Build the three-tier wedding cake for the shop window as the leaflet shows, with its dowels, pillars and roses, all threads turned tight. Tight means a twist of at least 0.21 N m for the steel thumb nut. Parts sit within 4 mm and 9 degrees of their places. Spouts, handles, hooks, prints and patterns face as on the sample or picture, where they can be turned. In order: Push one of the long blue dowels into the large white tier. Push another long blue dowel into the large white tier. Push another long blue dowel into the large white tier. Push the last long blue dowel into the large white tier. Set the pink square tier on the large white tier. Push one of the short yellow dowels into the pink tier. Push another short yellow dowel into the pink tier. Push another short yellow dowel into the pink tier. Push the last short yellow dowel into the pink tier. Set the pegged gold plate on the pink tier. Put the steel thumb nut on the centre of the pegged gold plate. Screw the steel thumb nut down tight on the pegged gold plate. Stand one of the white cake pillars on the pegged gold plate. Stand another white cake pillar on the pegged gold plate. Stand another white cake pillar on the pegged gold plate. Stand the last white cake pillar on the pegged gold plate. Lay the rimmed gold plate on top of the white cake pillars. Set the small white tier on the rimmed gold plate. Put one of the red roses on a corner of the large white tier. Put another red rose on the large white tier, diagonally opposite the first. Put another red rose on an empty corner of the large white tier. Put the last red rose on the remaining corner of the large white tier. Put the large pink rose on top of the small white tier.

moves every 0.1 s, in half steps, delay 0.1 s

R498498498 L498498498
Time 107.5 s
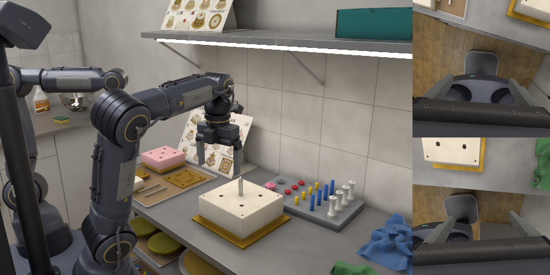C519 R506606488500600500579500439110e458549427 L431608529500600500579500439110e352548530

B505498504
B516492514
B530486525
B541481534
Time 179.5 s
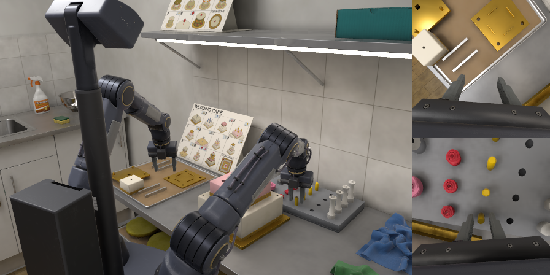C519 R581676564508598515588500452030e546589488 L454655597501597525600500495064e432556518

R498496500500500500470
hold
hold
hold
hold
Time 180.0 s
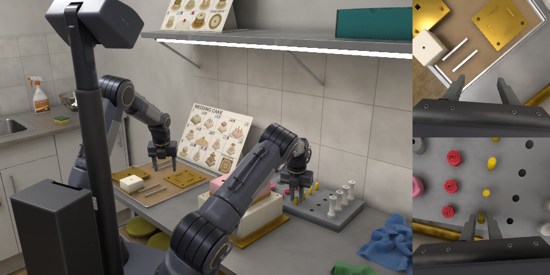C519 R581675564508599515588500452013e546589488 L454655597501597525600500495064e432556518

hold
R498488498
R498472498
R498450498
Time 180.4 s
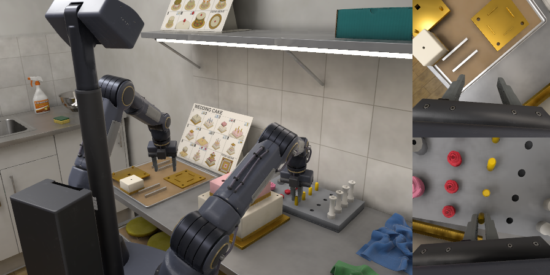C519 R581673564508598515588500452012e546588487 L454655597501597525600500495064e432556518

R496428498
R486414495
R471402492
R455402490
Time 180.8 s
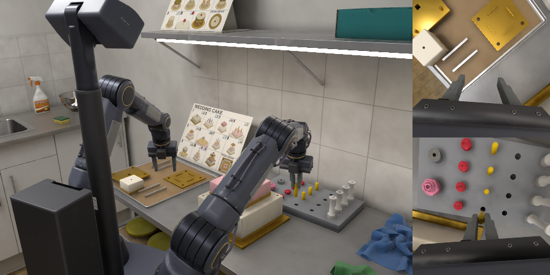C519 R578656563508598515588500452012e543580484 L454655597501597525600500495064e432556518

R441408489
R427420486
R419432484
R410438483
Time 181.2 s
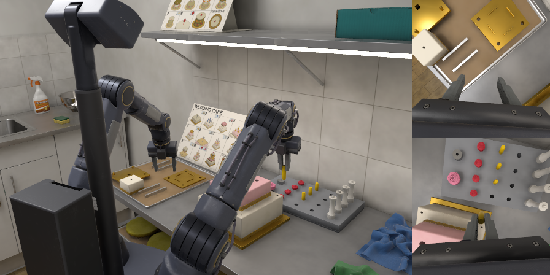C519 R563638561509598516588500452012e535568477 L454655597501597525600500495064e432556518

R406450481
R402458482e472468472
R398466482
R394474480
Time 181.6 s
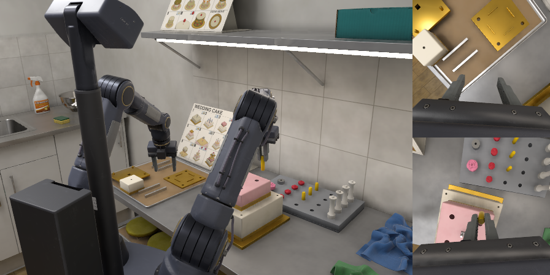C519 R539628557509598515588500452012e527560471 L454655597501597525600500495064e432556518

R394482478
R392494478
R396510480
R415524485
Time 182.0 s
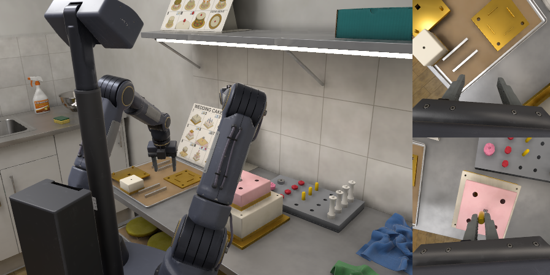C519 R517628553509598515588500452012e520555467 L454655597501597525600500495064e432556518

R449530490
R475526494
R492514497
hold
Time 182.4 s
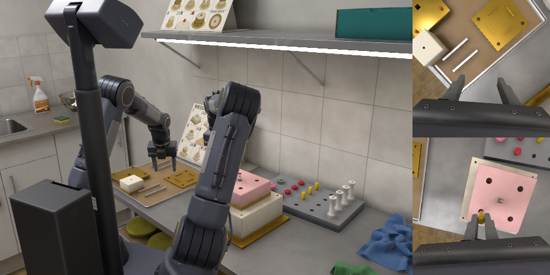C519 R512632552508598515588500452012e519555468 L454655597501597525600500495064e432556518

hold
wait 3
R502498496
hold
hold
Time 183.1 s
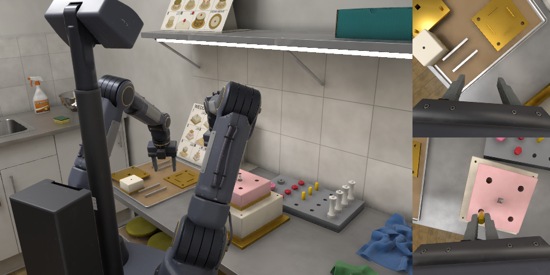C519 R512632552508598515588500452012e519555467 L454655597501597525600500495064e432556518

hold
R498512500
R496524502
R496528500
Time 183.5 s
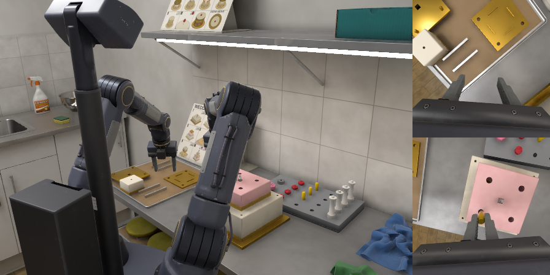C519 R512635552508599515588500452012e519555469 L454655597501597525600500495064e432556518

R498526498
R500532498502500502500
R500540498
R500538498
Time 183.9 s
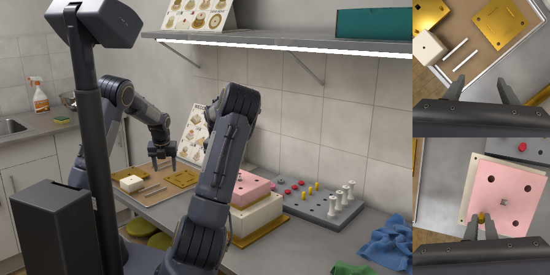C519 R512642552508598516588501453012e519556470 L454655596501597525600500495064e432556518

R500530498
hold
hold
hold
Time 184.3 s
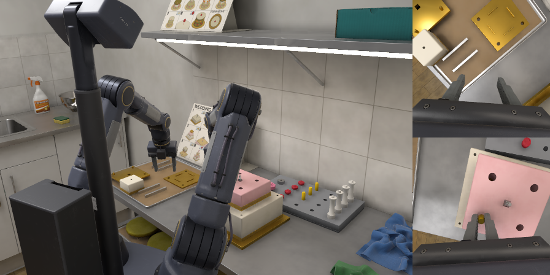C519 R512645552508598516588501453012e519557471 L454655597501597525600500495064e432556518

R500504498500500500518
hold
hold
hold
R500492496
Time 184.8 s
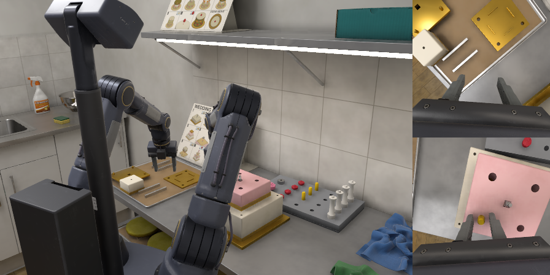C519 R512646552508598516588501452030e519557472 L454655597501597525600500495064e432556518

R504472496
R508454497
R520462496
R530482494
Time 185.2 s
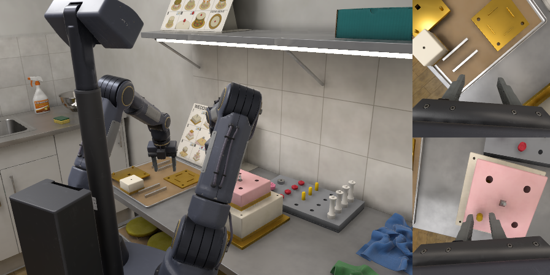C519 R514639552507598516588501453030e520556469 L454655597501597525600500495064e432556518

R524500494
R508510497
R500518498
R498520498
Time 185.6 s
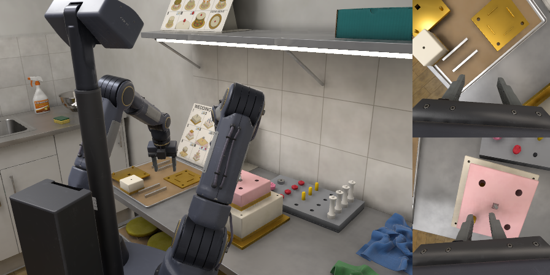C519 R517641551507598516588501453030e521556469 L454655597501597525600500495064e432556518

R498520498
R500524496
R500526498
R498526498
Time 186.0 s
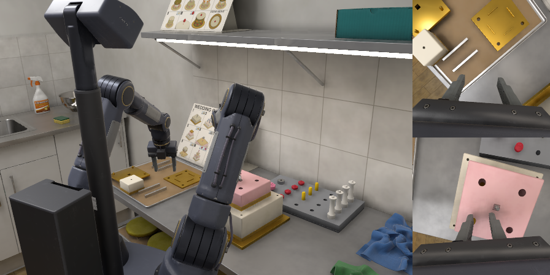C519 R517645551507598516588501452030e521557470 L454655597501597525600500495064e432556518

hold
hold
R500496498
R500482496
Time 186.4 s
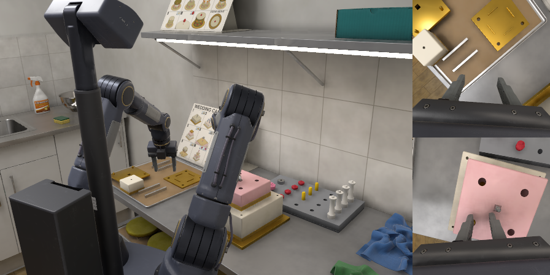C519 R517646551508598516588501452030e521557470 L454655597501597525600500495064e432556518

R499466486
R502456476502500498500
R530454480
R563458489504500498500
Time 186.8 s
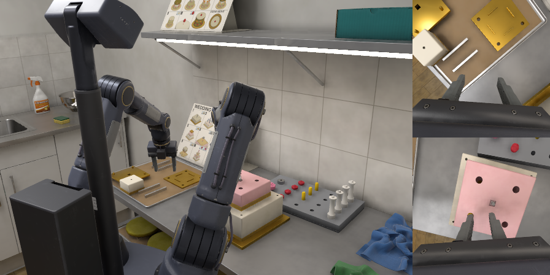C519 R520638548508598517588500453030e521554464 L454654596501597525600500495064e432556518

R588470501504500498500
R597482510504500498500
R598496518504500498500
R598504522506500496500
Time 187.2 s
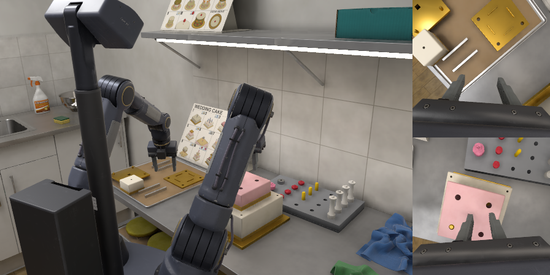C519 R540634550510598519588501453030e527556463 L454655597501597525600500495064e432556518

R596512526506500496500
R597518528506502496500
R593526531506502498500
R593532533506500496500
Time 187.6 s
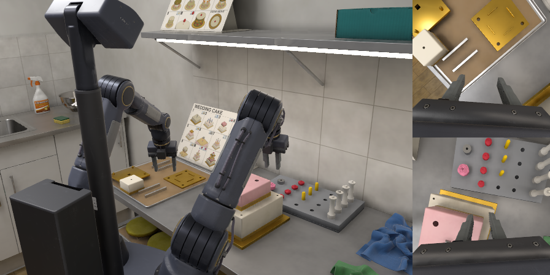C519 R561638557512597523588500452030e533563470 L454655597501597525600500495064e432556518

R587538535506500496500
R583546538506500496500
R575554538506500498500
R567562537506500498500
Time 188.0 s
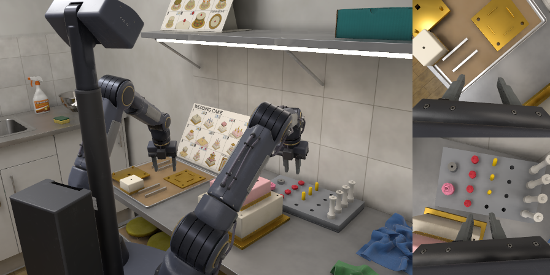C519 R581650566514595527588500452030e541574479 L454655597501597525600500495064e432556518

R557570538506500496500
R545574535506500496500
R528562528
R513540517
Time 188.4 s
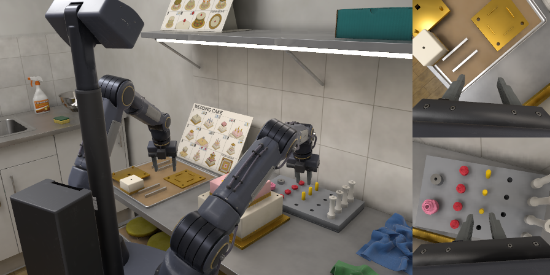C519 R590663572516594529588500452030e546587487 L454655597501597525600500495064e432556518

R503520508
hold
hold
R498498498502500500500
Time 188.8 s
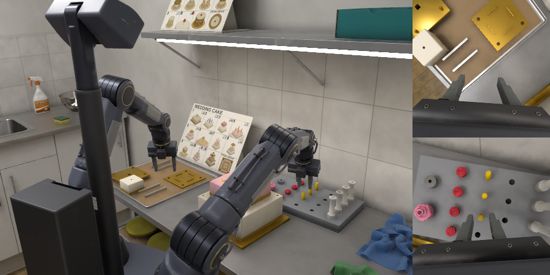C519 R591666573516594529588500452030e547590488 L454655597501597525600500495064e432556518

hold
hold
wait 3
R496496498
hold
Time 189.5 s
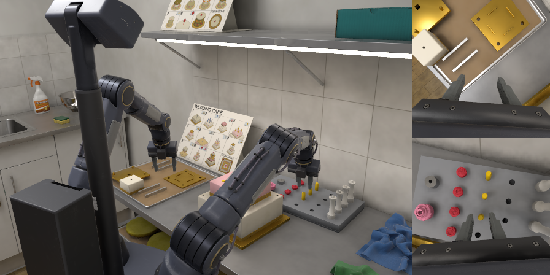C519 R590666573516594530588500452030e547589488 L454655597501597525600500495064e432556518

hold
hold
R498510500
R498522500
R498532498
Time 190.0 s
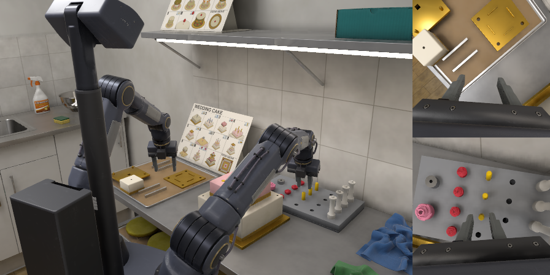C519 R590667574516594530588500452030e547590489 L454655597501597525600500495064e432556518

R498536498
R498530498
R498518498e508514501
R498508498
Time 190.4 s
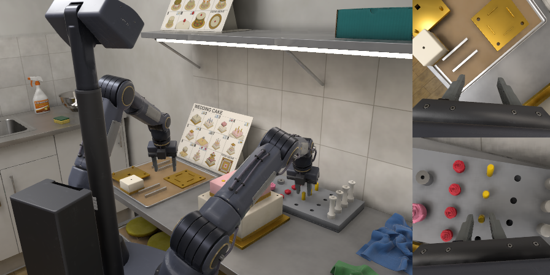C519 R590675574516594530588500452030e548593489 L454655597501597525600500495064e432556518

hold
hold
R498498498500500500470
hold
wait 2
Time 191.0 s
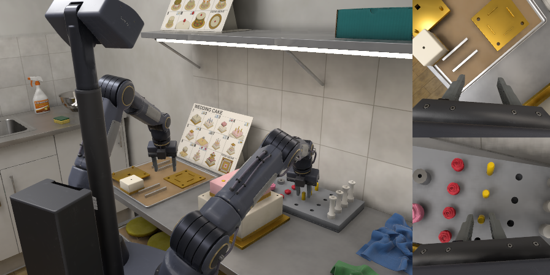C519 R590675574516594530588500452023e548593489 L454655597501597525600500495064e432556518

hold
hold
R498494498
R498480498
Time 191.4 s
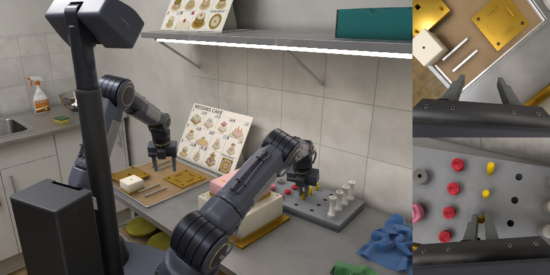C519 R590674574516594530588500452012e548593489 L454655597501597525600500495064e432556518

R498460498
R496438498
R494420496
R481408487
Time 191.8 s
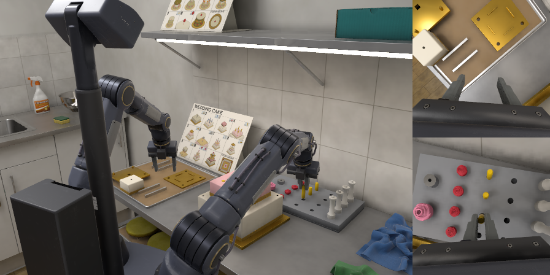C519 R590663573516594530588500452012e547588487 L454655597501597525600500495064e432556518

R466404479
R449408470
R437420463
R426432458
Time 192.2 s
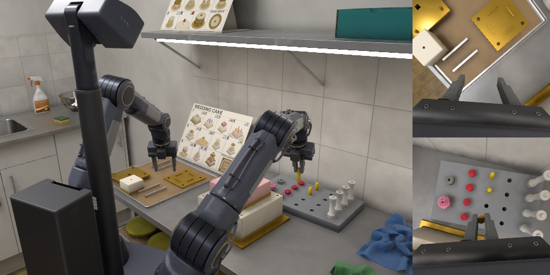C519 R580644568516594530588500452012e541573478 L454655597501597525600500495064e432556518

R418442452
R414452449
R412460449
R410468447
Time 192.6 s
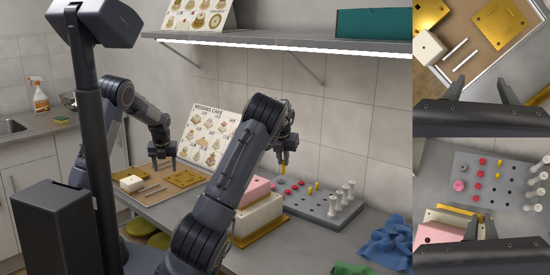C519 R559632556516594530588500452012e532560465 L454655597501597525600500495064e432556518

R405474445
R408482447
R405488445
R405496445
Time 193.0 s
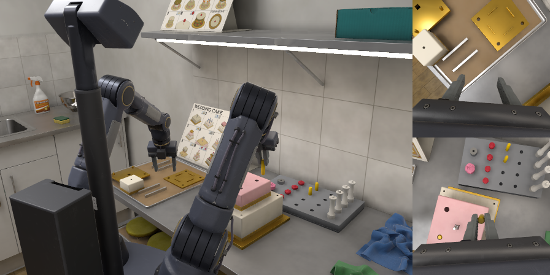C519 R542629546516594531588500452012e525552453 L454655597501597525600500495064e432556518

R410504447
R431514459
R456518473
R481512487
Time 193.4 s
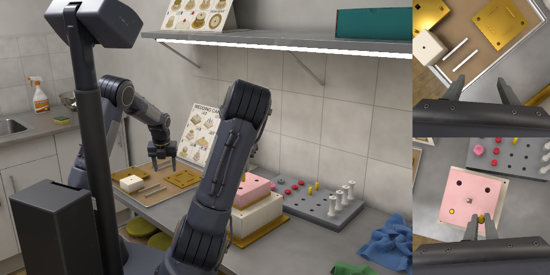C519 R527631537516594530588500452012e521550446 L454655597501597525600500495064e432556518

R494504494
hold
hold
R500510500
R500524498502500498500
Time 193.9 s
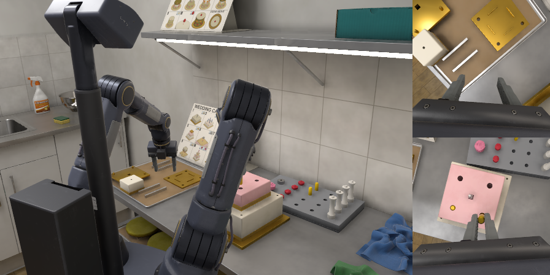C519 R526632537516594530588500452012e521550446 L454655597501597525600500495064e432556518

R498528498
R498526498
R498532498
R498540498
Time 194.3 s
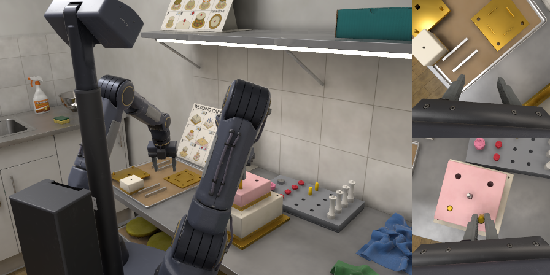C519 R526638537517594531588500452012e521550448 L454655597501597525600500495064e432556518

R500538498
R500528498
R498516498
hold
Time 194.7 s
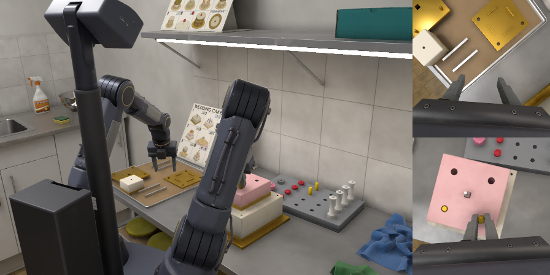C519 R526645537517594531588500452012e522551451 L454655597501597525600500495064e432556518

hold
hold
R498502498500500500518
hold
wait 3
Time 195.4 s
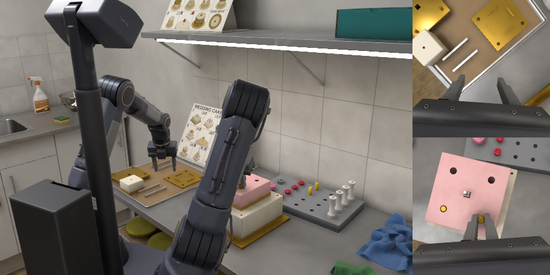C519 R526645537517594531588500452015e521551451 L454655597501597525600500495064e432556518

R500500498
hold
hold
R502484498
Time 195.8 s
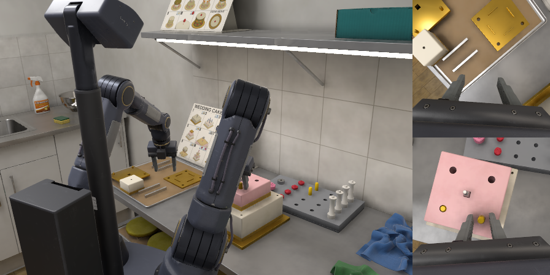C519 R526645537517594531588500452030e521551451 L454655597501597525600500495064e432556518

R506462498
R514456495
R523472492
R526492494
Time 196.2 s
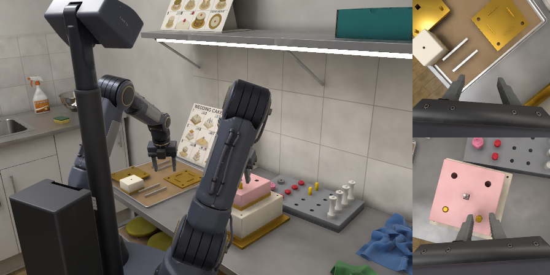C519 R530638536517594531588500452030e522550447 L454655597501597525600500495064e432556518

R514506497
R502514498
R498518498500500500500
R498520498
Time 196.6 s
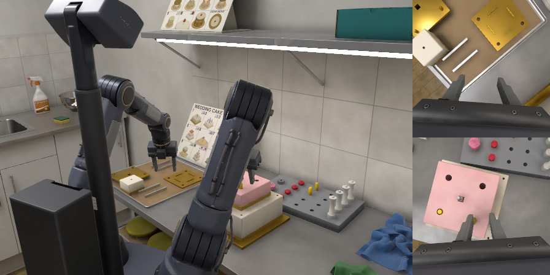C519 R531641536517594531588500452030e522550448 L454655597501597525600500495064e432556518

R498524498
R498526498
R498526496
R498520496
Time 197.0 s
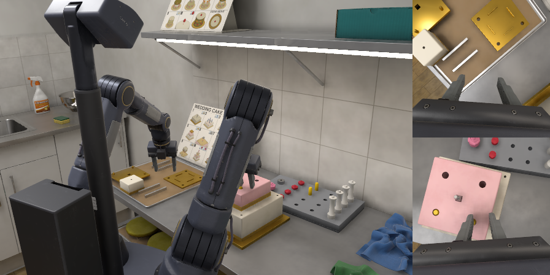C519 R531645536517594531588500452030e523551450 L454655597501597525600500495064e432556518

hold
R498508498
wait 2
R498494498
R502480500
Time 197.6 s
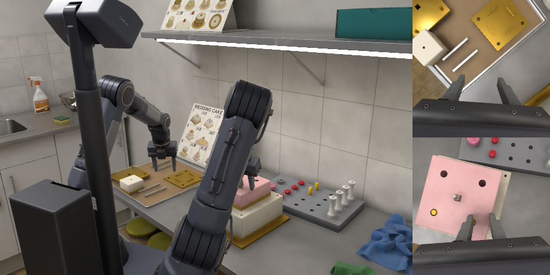C519 R531645536517594531588500452030e523551450 L454655597501597525600500495064e432556518

R521470514502500500500
R545470531
R566482545504500498500
R581490556
